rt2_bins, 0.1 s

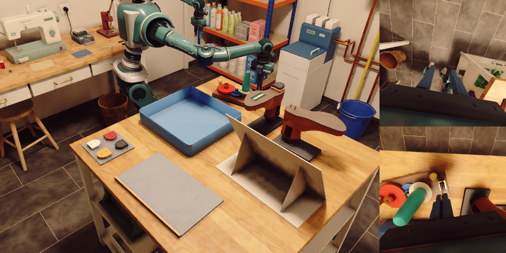R 477 -590 143, -1 0 -100, 52 -86 0, 3. L 472 121 162, 0 1 -100, 24 -97 -1, 38. Base. Camera -527 -1791 985, 35 72 -60, 90 -44 0

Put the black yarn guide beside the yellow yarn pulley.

0 128 128 127 128 128 128 255 128 128 128 128 128 128 167 128 128 128
